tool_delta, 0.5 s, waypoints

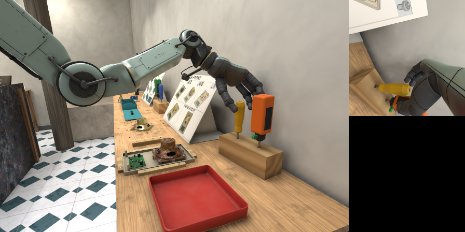R 212 127 570, 27 79 -55, 90 0 44, 56, tips 19 19 149, 27 94 150, 5 94 150, -16 95 145. Base. Camera 310, -1 26 97, 100 4 0

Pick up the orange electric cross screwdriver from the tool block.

R484500520503522505499t500500500m500500500 B500500500
